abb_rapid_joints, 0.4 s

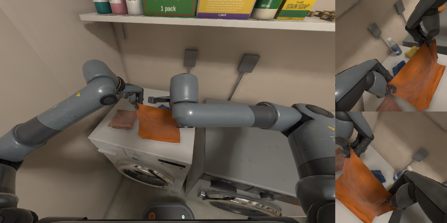R joints 66 51 -60 136 47 -101 92, 478 -30 1053, 0 0 -100, 100 -4 0, 0, tips 16 40 123, 24 50 125, 6 49 125, -13 48 121. L joints 36 62 -26 132 62 -80 32, 520 139 1056, -1 0 -100, -86 52 1, 0, tips 16 -38 124, 24 -52 125, 6 -51 125, -13 -47 121. Torso joints 660. Base. Head 0 46. Camera 131 0 1416, 70 0 -72, 0 -100 0
T_ROB_R: MoveAbsJ [65.5,51.5,-60.5,136.2,47.1,-100.6,91.6], vmax, fine, tool0;
T_ROB_R: g_MoveTo 0.0;
T_ROB_R: Set_thumb [15.7,40.4,123.3];
T_ROB_R: Set_index [23.7,49.5,124.6];
T_ROB_R: Set_middle [5.6,48.9,125.0];
T_ROB_R: Set_ring [-12.6,47.9,121.3];
T_ROB_L: MoveAbsJ [36.4,62.4,-26.4,132.1,62.5,-79.6,32.5], vmax, fine, tool0;
T_ROB_L: g_MoveTo 0.0;
T_ROB_L: Set_thumb [15.6,-37.9,124.4];
T_ROB_L: Set_index [23.9,-52.3,125.4];
T_ROB_L: Set_middle [5.6,-51.3,125.5];
T_ROB_L: Set_ring [-12.6,-47.4,121.1];
Set_torso [659.6];
Set_base [0.0,0.0,0.0];
Set_head [0.0,45.9];

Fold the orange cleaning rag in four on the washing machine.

T_ROB_R: MoveAbsJ [63.3,51.8,-63.0,131.0,43.0,-94.9,88.3], vmax, fine, tool0;
T_ROB_R: Set_thumb [20.0,66.2,111.5];
T_ROB_R: Set_index [22.8,32.8,117.0];
T_ROB_R: Set_middle [5.6,40.1,120.5];
T_ROB_R: Set_ring [-12.7,48.7,121.2];
T_ROB_L: MoveAbsJ [38.5,58.3,-31.9,125.4,58.0,-76.6,30.2], vmax, fine, tool0;
T_ROB_L: Set_thumb [20.6,-67.9,111.1];
T_ROB_L: Set_index [21.9,-33.0,116.4];
T_ROB_L: Set_middle [5.6,-41.8,119.9];
T_ROB_L: Set_ring [-13.1,-48.1,121.1];
